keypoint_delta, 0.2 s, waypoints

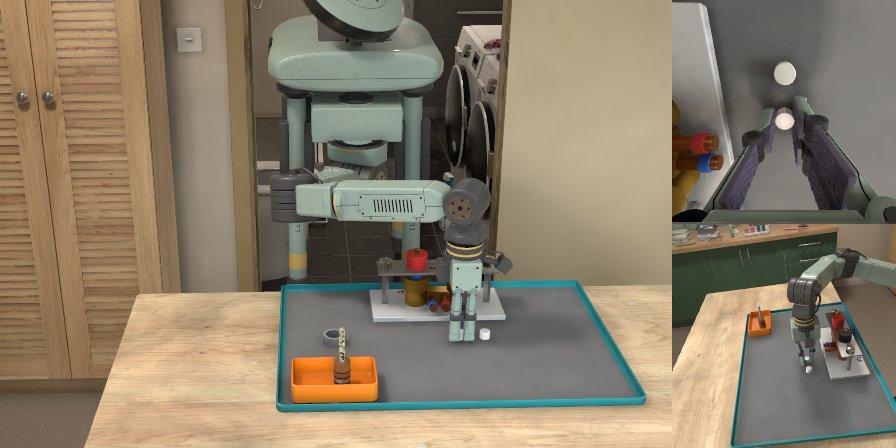R 223 855 1570, 0 100 0, 3 0 -100, 17. Base. Camera 879, 0 38 92, 100 0 0

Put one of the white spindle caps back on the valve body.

R497473504501500484500500516 B500500500
